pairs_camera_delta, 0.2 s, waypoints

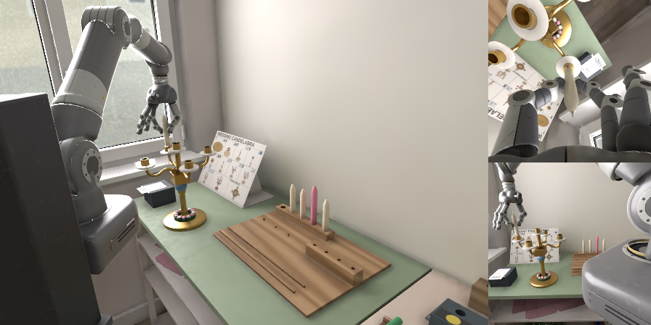R -315 -136 1319, 3 95 32, -99 -2 15, 13, tips 0 -19 174, 30 98 176, 0 18 177, -30 95 176. Base. Camera 1405, -5 -94 -33

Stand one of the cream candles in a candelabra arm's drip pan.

position x=+2 y=+19 z=+6 rotation rx=-0.4 ry=+0.1 rz=-0.1 grip=-13 thumb thumb_x=+0 thumb_y=+27 thumb_z=-14 index index_x=+0 index_y=+0 index_z=+0 middle middle_x=+0 middle_y=-45 middle_z=-27 ring ring_x=+0 ring_y=+0 ring_z=+0 | base forward=+0 left=+0 turn_left=+0.0
